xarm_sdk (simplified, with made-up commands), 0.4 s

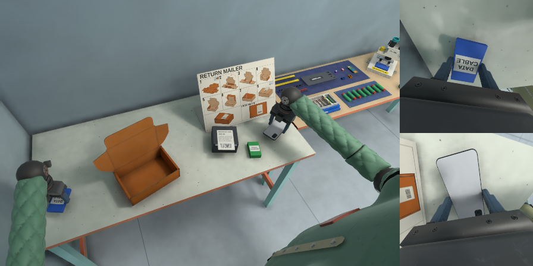R 613 -541 46, 0 0 -100, -97 -24 0, 72. L 804 478 48, 0 0 -100, -59 -81 0, 59. Base. Camera 175 268 1007, 50 -37 -78, -55 -83 4
right.set_servo_cartesian([612.5, -541.1, 46.4, 180.0, 0.0, -76.3])
right.set_gripper_position(554)
left.set_servo_cartesian([803.9, 478.5, 48.3, 179.9, 0.0, -36.0])
left.set_gripper_position(454)
base.move(0.0, 0.0, 0.0)

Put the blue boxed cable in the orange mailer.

right.set_servo_cartesian([625.0, -459.4, 99.6, 179.9, -0.1, -77.4])
right.set_gripper_position(517)
left.set_servo_cartesian([762.1, 433.7, 101.6, 180.0, -0.1, -20.2])
left.set_gripper_position(442)
base.move(-0.1, 0.0, 0.0)
